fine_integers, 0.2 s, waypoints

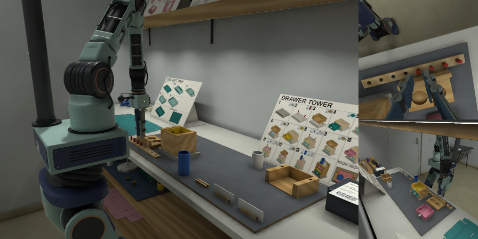R 342 330 85, 1 0 -100, 0 100 0, 24. Base. Camera -213 -849 466, 53 81 -24, 83 -55 -1
34178,32972,8533,61,31300,-22,2399,0,0,0

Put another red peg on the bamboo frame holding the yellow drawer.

34037,32956,7333,77,31298,-16,2400,-20,18,1
